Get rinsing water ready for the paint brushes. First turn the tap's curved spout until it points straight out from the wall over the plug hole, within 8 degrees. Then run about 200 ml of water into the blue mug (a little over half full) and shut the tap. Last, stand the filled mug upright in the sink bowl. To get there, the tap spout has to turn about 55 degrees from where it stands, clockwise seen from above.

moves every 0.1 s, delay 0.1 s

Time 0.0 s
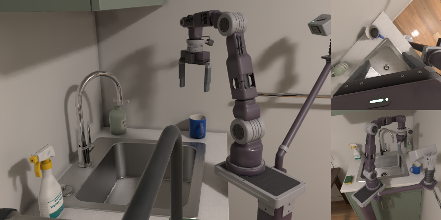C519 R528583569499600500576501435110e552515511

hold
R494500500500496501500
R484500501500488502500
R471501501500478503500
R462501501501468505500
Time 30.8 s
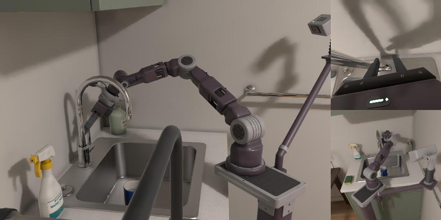C519 R416620547440580494499506600045e519556550

R534501505500500498500
R547500506501499496512
R557500505502499493500
R562499504502499491540e541476502
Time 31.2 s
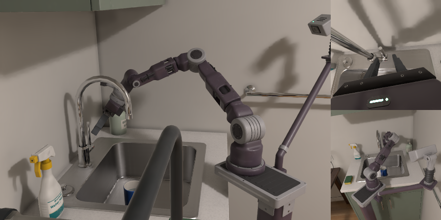C519 R430620549442581494499506600045e528551552

R563498501503499490540e541477499
R564498499502498490540
R564498499503498490540
R564498500502499490527
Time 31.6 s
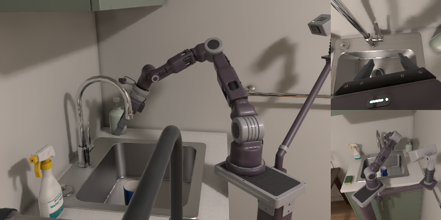C519 R450619549450586496498503600083e544541551

R559498501502499491500
R552498503501499493500
R542498504501499494500
R532499504e523496497
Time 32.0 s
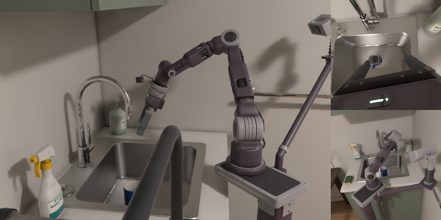C519 R474618550459591498497501600110e558534547

R518499503e513500500
R507500501e506501502
R501500500
hold
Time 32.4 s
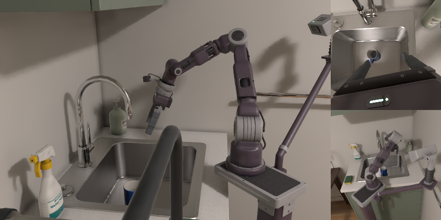C519 R481618551462592499497500600110e565533546

hold
R500500500
hold
hold
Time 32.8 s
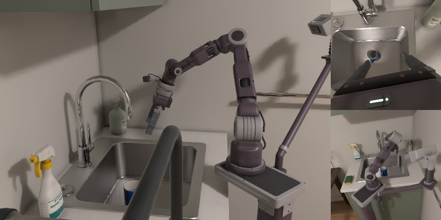C519 R481618551462592498497500600110e564533546

hold
hold
hold
hold
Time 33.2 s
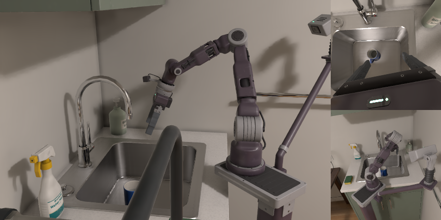C519 R481618551462592498497500600110e564533546

hold
hold
hold
hold
